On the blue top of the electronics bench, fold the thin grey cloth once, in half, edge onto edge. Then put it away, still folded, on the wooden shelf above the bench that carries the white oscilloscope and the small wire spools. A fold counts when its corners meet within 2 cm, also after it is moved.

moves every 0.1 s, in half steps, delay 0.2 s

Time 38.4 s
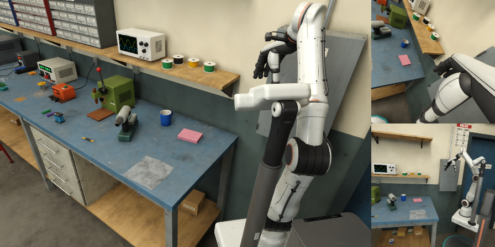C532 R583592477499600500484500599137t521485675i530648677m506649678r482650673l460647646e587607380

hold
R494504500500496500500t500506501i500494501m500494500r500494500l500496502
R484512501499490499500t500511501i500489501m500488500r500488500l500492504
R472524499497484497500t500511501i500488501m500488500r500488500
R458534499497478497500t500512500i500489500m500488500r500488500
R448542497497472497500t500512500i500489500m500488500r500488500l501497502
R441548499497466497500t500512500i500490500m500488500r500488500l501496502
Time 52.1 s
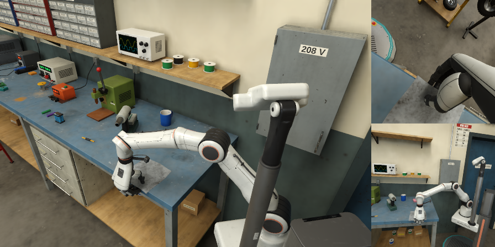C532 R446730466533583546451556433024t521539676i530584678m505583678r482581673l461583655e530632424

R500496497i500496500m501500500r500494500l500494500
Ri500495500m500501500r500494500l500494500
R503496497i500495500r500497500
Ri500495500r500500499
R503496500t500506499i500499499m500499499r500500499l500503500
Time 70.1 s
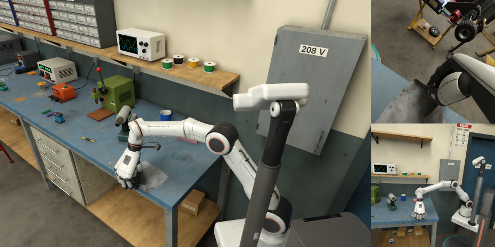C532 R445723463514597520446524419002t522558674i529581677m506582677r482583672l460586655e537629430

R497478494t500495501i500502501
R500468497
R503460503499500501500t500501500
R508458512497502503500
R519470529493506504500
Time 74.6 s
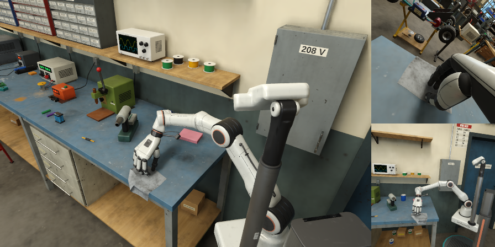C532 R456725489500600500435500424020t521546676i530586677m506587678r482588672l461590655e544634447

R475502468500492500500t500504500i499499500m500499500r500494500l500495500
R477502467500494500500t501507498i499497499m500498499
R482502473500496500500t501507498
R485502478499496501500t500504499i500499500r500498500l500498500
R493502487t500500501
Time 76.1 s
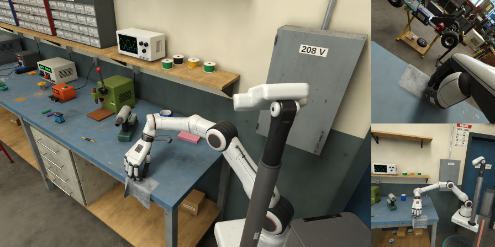C532 R448725479499600499441499419012t522551676i529584677m506584678r482580672l461583655e539635444

hold
hold
hold
hold
hold
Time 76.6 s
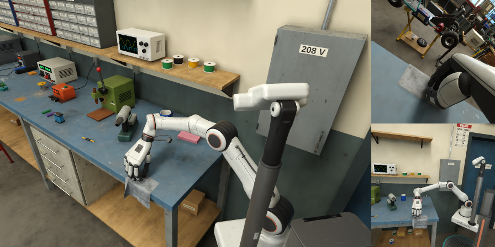C532 R448725479499600499441499419012t522551676i529584677m506583678r482579672l461582655e539635444

hold
R504502502
R512504510
R521504522
R528504532500502500500l500499500
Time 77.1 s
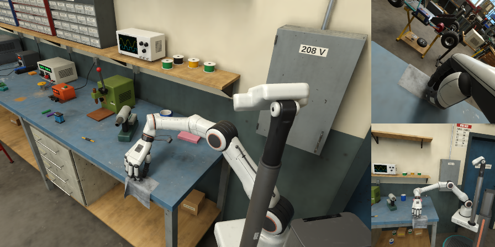C532 R449725480499600499441499419013t521550676i529584678m506584678r482579672l461582655e540635444

R530504537
R532504536501502499500
R532504536
R532504536
R532504539500502500500i500499500r500499500
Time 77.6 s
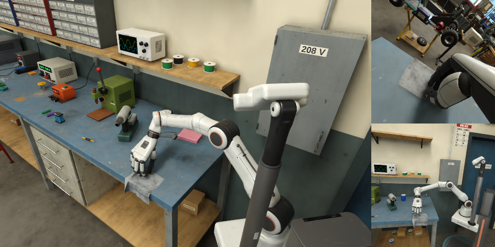C532 R456725489499600499440499420013t521550676i529585678m506583678r482579672l461581655e542636448

R532504536
R532504536501502499500
R528504532501502499500
R522504523
R514504512
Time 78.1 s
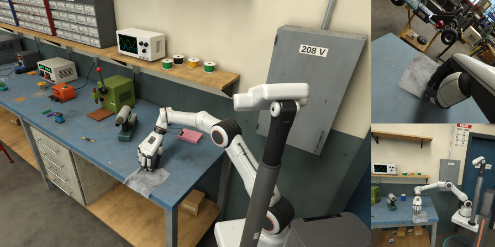C532 R463725498499600499438499421012t521550676i529584678m506583678r482578672l461581655e545637452

R507504504
hold
hold
hold
hold
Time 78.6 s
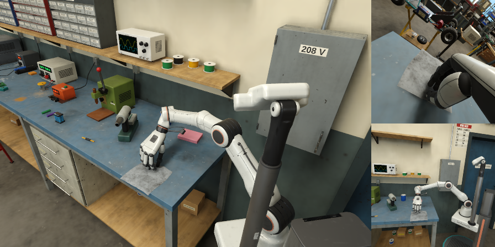C532 R464725500500600499438499421012t521550676i529583678m506583678r482578672l461581655e546638453

hold
R504496499
R503488497r500502500l500502500
R497478491503500497500i500501500m500501500r500505500l500505500
R491470481507500496500m500502500r500507500l500507500
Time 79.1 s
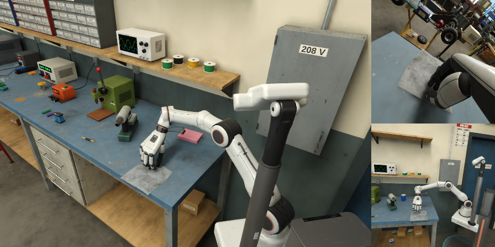C532 R464725500500600499438499421014t521549676i529584678m506583678r482579672l461582655e546637453

R478472466512500492500
R470476451516500488500
R460486438522498485500
R454490431527496482500
R452494427527496479500
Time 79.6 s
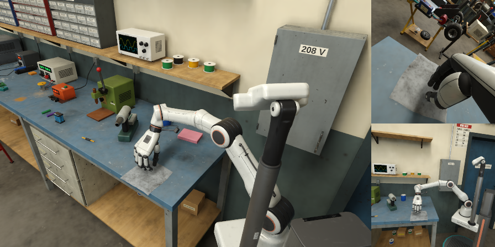C532 R458719491509599512439515422015t521548676i529584678m506585678r482586672l461589655e543632443

R452494427526498481500
R455498432526498484500
R459502437526498484500
R466512444524498482500
R470516454523498484500
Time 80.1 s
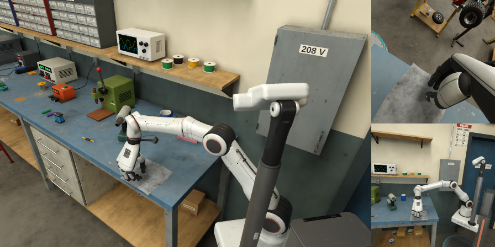C532 R446718473527589536446545429016t521548676i529585678m506585678r482586672l461589655e533632430

R477520464520498486500
R484522471517500489500
R491526481512500492500
R497528491506498494500
R504526502
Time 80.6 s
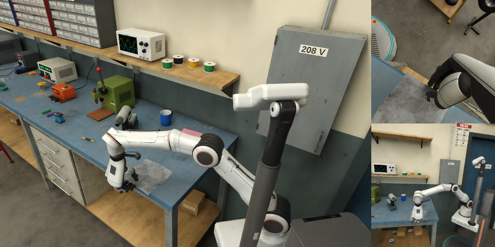C532 R440724465538577551454564438016t521548676i529585678m506585678r482586672l461589655e524638423

R508520506501500501500
R511510512
R512502513
R512500513
R510502510
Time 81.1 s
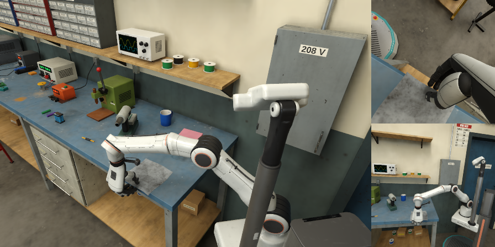C532 R442729467539576552455565439016t521548676i529585678m506585678r482586672l461589655e524638423

R506504506
R504504502
R504504499
hold
Rt501501500
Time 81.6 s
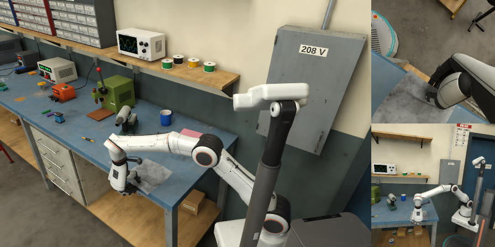C532 R443730469538576552455565439017t521547677i529585678m506585678r482586672l461589655e524638424

hold
R503502500497500500500
R504500502493500504500t501503499
R504500502488500508500
R506498503486500511500t501504499
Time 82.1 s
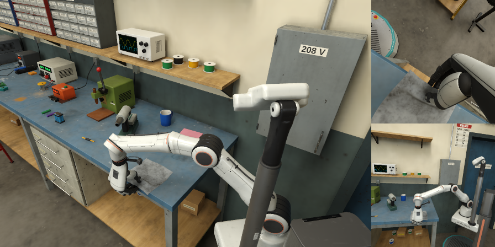C532 R443730469537578551454563438018t521546677i529585678m506585678r482586672l461589655e525638424

R504498502481500512500t501502499i500499500m500498500r500498500l500498500
R506498503478502515500t501507498i500498499m500499499r500495500l500495500
R507498504477502516500t501515496i500495498m500498499
R508498506476500518500
R507500504476500518500
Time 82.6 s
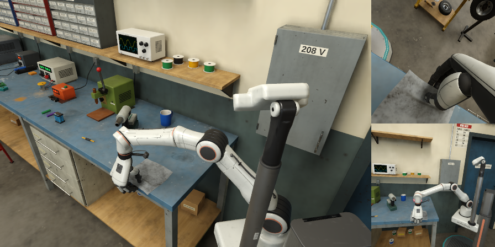C532 R443729469527589537447546429015t521547676i529582677m506584677r482582672l460584655e530634429

R507504504474500516500t501510497i500498500m500499500
R507504504474500516500t501509498
R508504503474500516500t501510498i500498500m500499500
R508504503476500518500t501510497i500497499m500498499r500499500l501499500
R507506502477500516500t502509497r500498500l500498500
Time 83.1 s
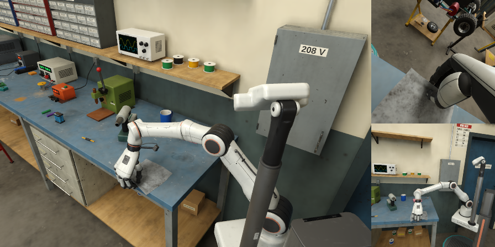C532 R443727469512598517442521421003t521556674i529578676m506583677r482581672l460584655e535632434

R507504502477502514500t501504499i500499500m500499500
R507504502477502514500t501501500i500500501
R506504503480500514500t501499501
R504506502486500511500t501498501i500501500m500500501r500499500l501499500
R504506499490500507500t500496502i500501500m500501501
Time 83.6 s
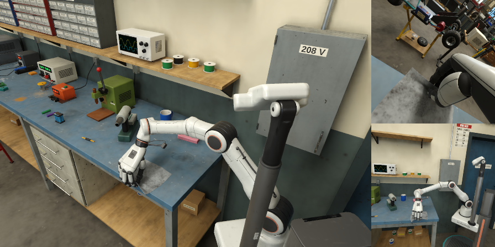C532 R443726470499600498441498420000t521559674i530579677m506581676r482579672l460582655e538633440

Rt500496502r500499500
Rt500495502i500501501
Ri500501501r500499500l500499500
Rt500495502
hold
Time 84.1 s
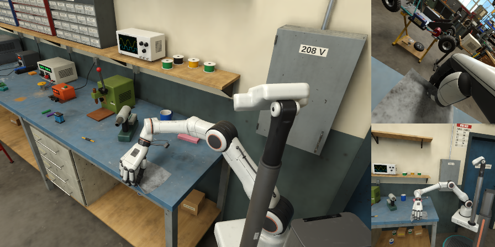C532 R443725470496600494441493420002t521558674i530580678m506582677r482578672l461581655e539634441

Rt500497501i500499499m500499500r500499500
R504508499t501506498i500494498m500497499l500499500
R504506499t502516494i499489496m500494498
R503504497t503523490i499487495m500493497
Ri499487495
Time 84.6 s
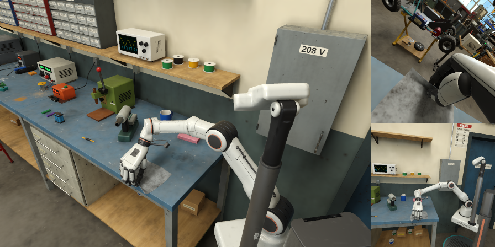C532 R444726470496600494441493420000t521560674i530578677m506579676r482577672l461579655e539634441

Rm500496499r500499500
Rt504521491
Ri499486495l500499500
hold
R501500499t504522491m500496498r500499500
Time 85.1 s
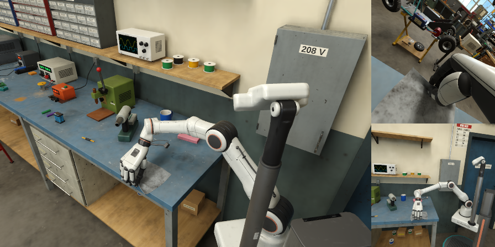C532 R444726470496600494441493420000t521561673i529578677m506576676r482576672l461579655e539634441

R507486504
R512470513i499485495l500499500
R522464523497502503500
R530474535497502503500m501495498r500499500
R537492545494502503500t504523490l500499500
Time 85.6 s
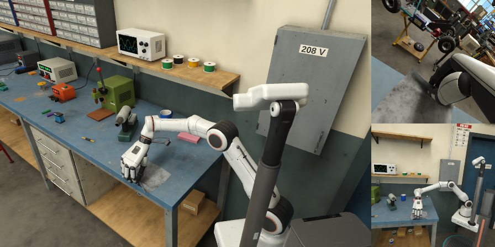C532 R446721473495600494440492420000t521561674i529578678m506576676r482575672l461577655e541633442

R540506548493502504500i499484494
R543516551493502504500
R541514549496502504500
R541512549496500504500
R543508548494500503500
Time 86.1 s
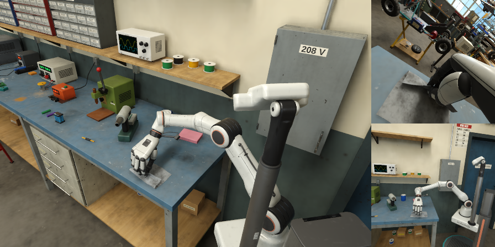C532 R456722486491599488439485422000t521561674i529578678m506576676r482574672l461576655e545635449

R540504545490500507500
R534500542486500511500
R528502532487500510500
R519502520490500507500
R510498507
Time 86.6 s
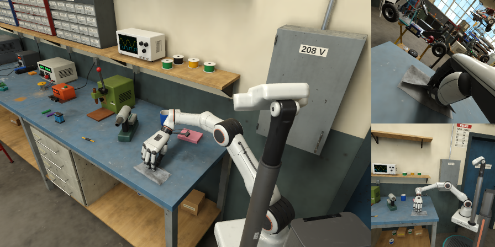C532 R465724497483596479441473424000t521561674i529578678m506576676r482574672l461576655e548641459

hold
hold
R501498499
hold
R501498499500498500500
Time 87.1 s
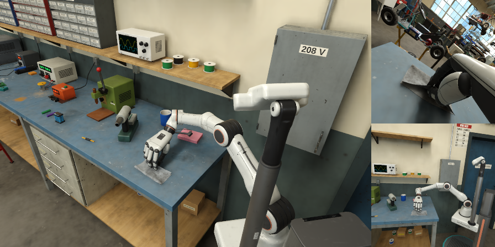C532 R466724498482596477442470424000t521561674i529578678m506576676r482574672l461576655e549643460

R497496497500494500500
R494494497501492499500
R492496497501488499500
R494498497500488500500
R496502498500492500500
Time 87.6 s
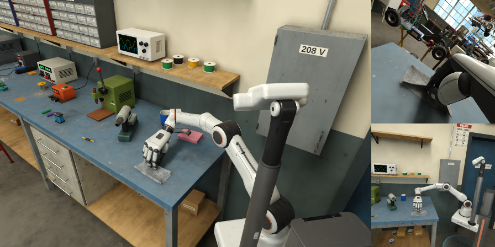C532 R464723498484596476446471421000t521561674i529578678m506576676r482574672l461576655e546646461

R499502499499496499500
R500500497500498500500
hold
hold
hold
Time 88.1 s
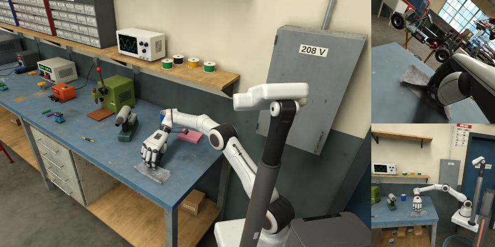C532 R464724498485596475450471418000t521561674i529578678m506576676r482574672l461576655e545649462

hold
hold
R503496500t503520492i500487495m500497499r500501500l500502500
R504494502t502504498i500498498m500505500r500509501l499509500
R506492503t501485502i500511500m500514501r500514500l498515500
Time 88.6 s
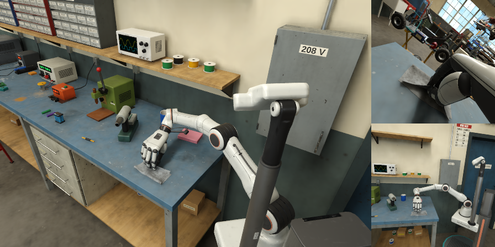C532 R464724498485596475450471419000t521561674i529578678m506576676r482574672l461577655e545649462

R506490503t500479502i500515500m500515501r501510499l501512500
R508490506t500477503i500515501m500512502r500511500l501510500
R511490509t500489501i500507501r500508500l501507500
R515488516t500497500i500501500
R518482522t500501500r500502500
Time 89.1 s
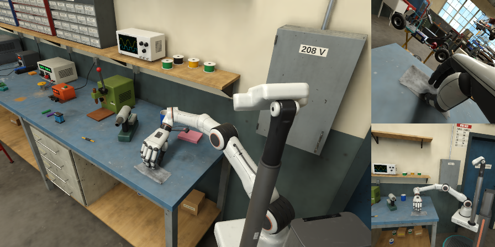C532 R465722500485596476450471418033t521539677i530594678m506593678r482592672l461595655e546649463

R519478520501504499500
R519476515503508494500
R515474505506516492500
R510474493507522490500
R506474486510528488500
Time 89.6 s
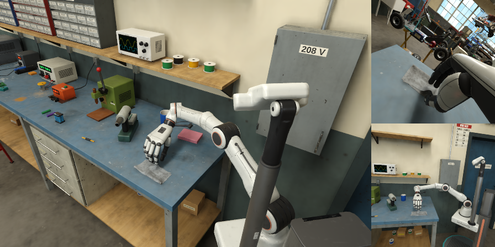C532 R469717505487597478443475422032t521540677i530593678m506593678r482594672l461597655e549646463

R505476482512530486500
R503476480512530486500
R503474480512530486500
R503476480512530489500
R503478480512530489500
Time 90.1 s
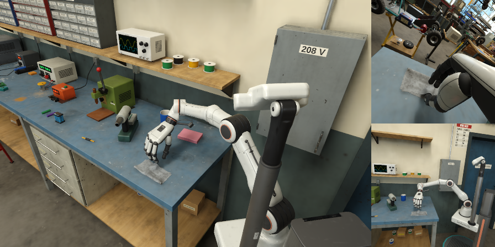C532 R471711501496599490421491439032t521540677i530593678m506593678r482594672l461597655e554629450

R505480482510532488500
R502482482510532490500
R503486483509532492500
R505488482507532493500
R505492482506534494500
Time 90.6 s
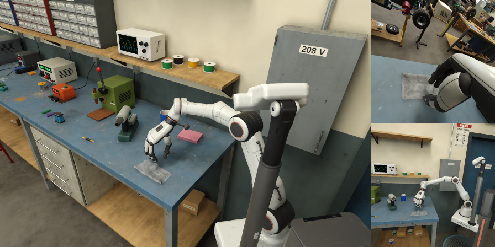C532 R471707497505600498406504466032t521540677i530593678m506593678r482594672l461597655e560618436

R505494482506534497500
R505498482506534497500
R506500483504534499500
R506502483504534502500
R506504483503534503500
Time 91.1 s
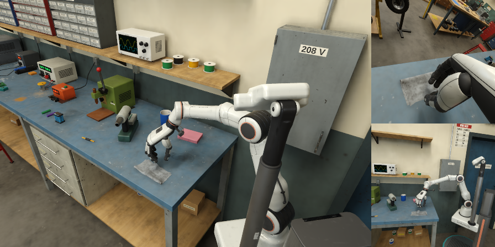C532 R472707493509600500400509498032t521540677i530593678m506593678r482594672l461597655e566612425

R506508483504534504500
R506510486504534504500
R507512485503534506500
R507512485503534506500
R506512483501534504500
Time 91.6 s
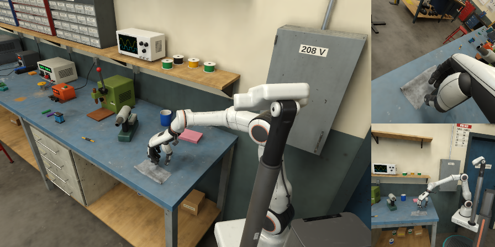C532 R473710489505600499405505531032t521540677i530593678m506593678r482594672l461597655e572608416

R505510485501534504500
R506510486503528506500
R505508487501524504500
R504506490500518503500
R503502494501512501500
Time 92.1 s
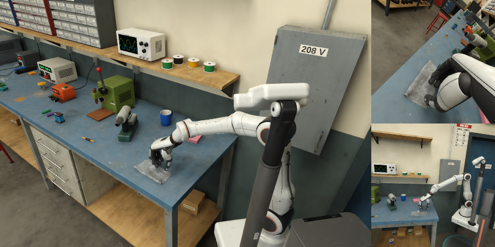C532 R474713485500600499418501557032t521540677i530593678m506593678r482594672l461597655e576607411

hold
hold
hold
hold
hold
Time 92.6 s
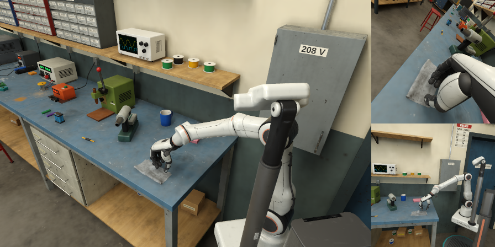C532 R474713485500600500421500562032t521540677i530593678m506593678r482594672l461597655e577606410

R503500500
hold
R503500500
hold
hold
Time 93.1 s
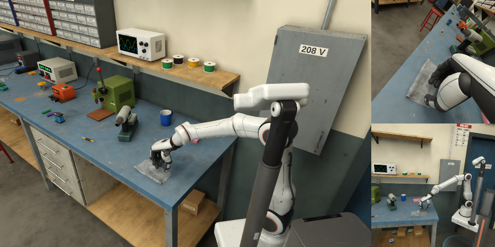C532 R474714485500600500421500562032t521540677i530593678m506593678r482594672l461597655e577606410

R503510500
R501522501500502500500
R501530501
R500530500
R501526499
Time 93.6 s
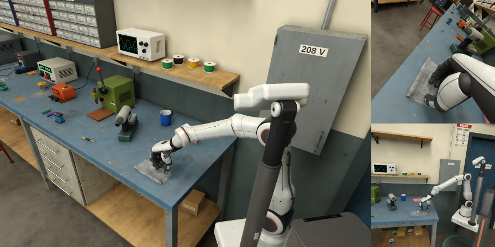C532 R474718485500600500422500562032t521540677i530593678m506593678r482594672l461597655e575607411

R503522500
R503518500
R503514500
R501508499
hold
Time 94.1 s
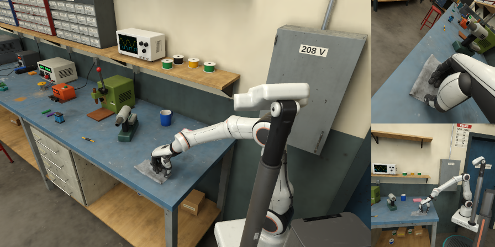C532 R474724486500600500422500562032t521540677i530593678m506593678r482594672l461597655e573608413

hold
hold
R503500500
R503502500
R503504500
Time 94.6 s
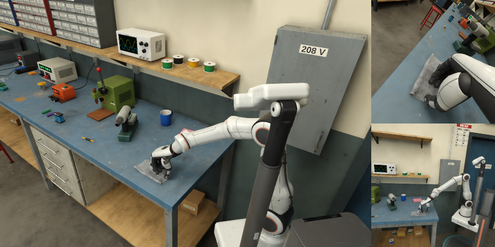C532 R474725485500600500422500562032t521540677i530593678m506593678r482594672l461597655e572608413

R501506499
hold
Rm499501500
Ri500501501
hold
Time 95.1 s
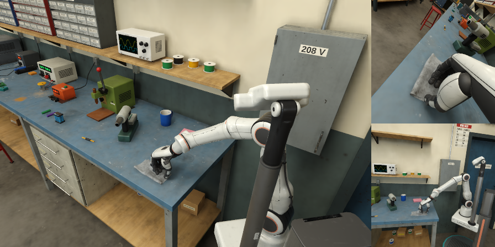C532 R474725486500600500422500562032t521540676i530593678m506593678r482594672l461597655e572608414

hold
Rt500505500i500496500m500495500r500495500l500494500
R504506499i500495500
Ri500495500m500495500r500495500l500494500
Rt500504500i500495500m500495500r500495500l500494500
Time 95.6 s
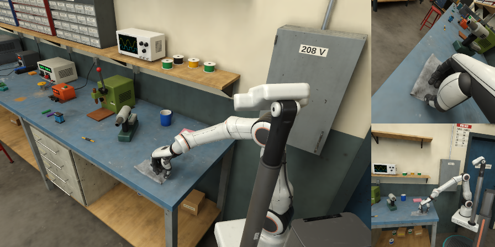C532 R474725486500600500422500562025t521543676i529589678m505589678r482590672l461592655e572608414

Rt500504500i500495500m500495500l500494500
Rt500504500i500495500m500495500r500495500l501494500
Rt500504500i500495500m500495500r500495500l501494500
Rt500504500i500495500m500495500r500495500l500494500
Rt500504500i500495500m500495500r500495500l500494500
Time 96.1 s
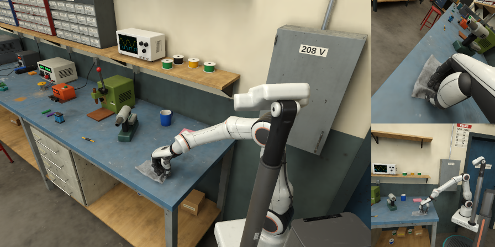C532 R474725486500600500422500562012t521549676i529581678m505582678r482583673l461583655e572608414

Rt500504500i500496500m500495500r500495500l500494500
Rt500504500i500496500m500495500r500495500l500494500
Rt500504500i500496500m500495500r500495500
Rt500505500i500495500m500495500r500495500
Rt500506500i500495500m500495500r500495500
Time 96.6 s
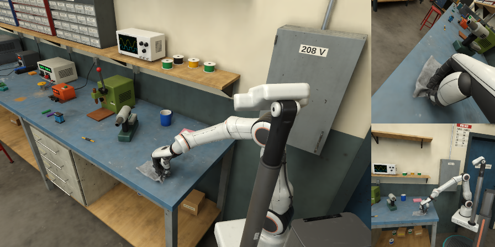C532 R474725486500600500422500562000t521553677i529575678m505574678r482575673l461574656e572608414

Rt501508498i500495498m501498499
Rt502521493i499488495m501494497
R504506499t503533487i498482493m501491496
Rt504537485i498481492m501491496
hold
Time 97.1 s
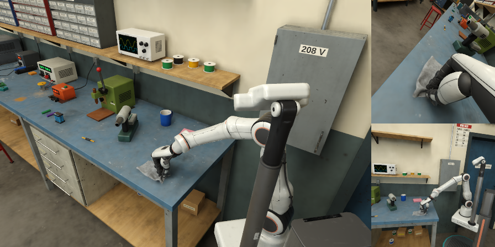C532 R474725486500600500422500562000t521553678i529572678m506570678r482570673l461573655e572608414

hold
hold
hold
hold
R500490500
